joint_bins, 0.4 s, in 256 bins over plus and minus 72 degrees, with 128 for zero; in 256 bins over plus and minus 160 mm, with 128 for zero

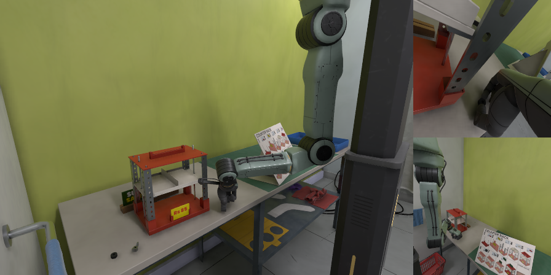R joints -52 -9 96 -35 -97 106, 357 153 -1, 0 0 -100, 57 -82 0, 5, tips 22 38 128, 24 72 129, 8 52 87, -13 49 77. Torso joints 781. Base. Camera -204 792 528, 70 -67 -24, -70 -72 -2

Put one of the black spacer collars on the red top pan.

128 126 154 123 114 106 0 128 129 128 128 127 128 128 128 124 128 128 125 128 128 128 128
